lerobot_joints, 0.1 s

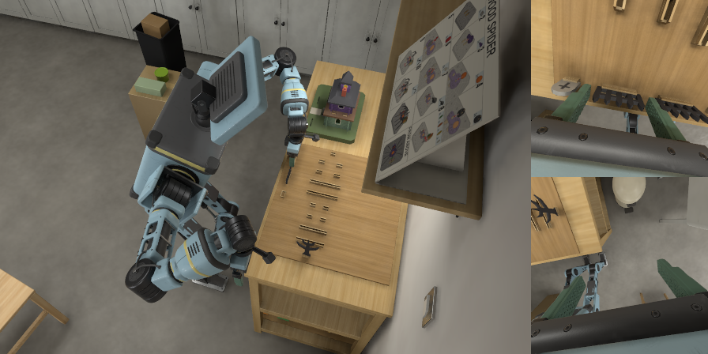R joints 170 77 -113 110 -66 115 -144, 358 -430 384, 1 1 -100, 0 -100 -1, 110. L joints 101 59 -99 128 73 -78 69, 373 247 48, 1 0 -100, -4 -100 0, 84. Torso joints 436. Base. Camera 562 -924 1634, -15 54 -83, 97 25 -1
{"right_j1.pos": 169.6, "right_j2.pos": 77.1, "right_j3.pos": -112.8, "right_j4.pos": 110.4, "right_j5.pos": -66.4, "right_j6.pos": 115.1, "right_j7.pos": -143.7, "right_grip.pos": 100, "left_j1.pos": 101.4, "left_j2.pos": 58.8, "left_j3.pos": -99.1, "left_j4.pos": 127.6, "left_j5.pos": 72.8, "left_j6.pos": -78.5, "left_j7.pos": 68.9, "left_grip.pos": 77, "t1.pos": 435.6, "forward.pos": 0.0, "left.pos": 0.0, "turn_left.pos": 0.0}

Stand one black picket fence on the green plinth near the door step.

{"right_j1.pos": 169.6, "right_j2.pos": 77.1, "right_j3.pos": -112.8, "right_j4.pos": 110.4, "right_j5.pos": -66.4, "right_j6.pos": 115.1, "right_j7.pos": -143.8, "right_grip.pos": 100, "left_j1.pos": 100.2, "left_j2.pos": 58.5, "left_j3.pos": -99.6, "left_j4.pos": 126.9, "left_j5.pos": 71.3, "left_j6.pos": -77.5, "left_j7.pos": 68.9, "left_grip.pos": 77, "t1.pos": 435.6, "forward.pos": 0.0, "left.pos": -0.1, "turn_left.pos": 0.0}
